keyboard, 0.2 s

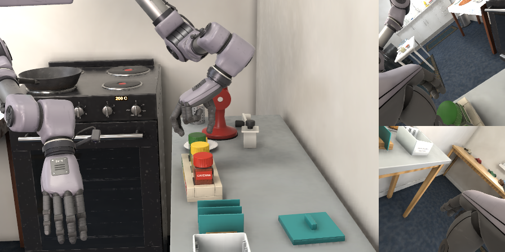R -244 491 946, 0 100 0, 28 0 -96, 96, tips 15 -12 123, 26 105 124, 5 106 125, -16 106 122, -40 102 103. L 5 400 1261, 0 100 0, 100 0 7, 56, tips 15 -11 124, 24 -82 125, 5 -82 125, -11 -40 65, -27 -38 59. Base. Camera 1352, -1 30 96, 100 2 0

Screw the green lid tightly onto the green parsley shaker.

L> a16 r31 w9 z5 thumb 0 2 0 index 0 -2 0 middle 0 -2 0
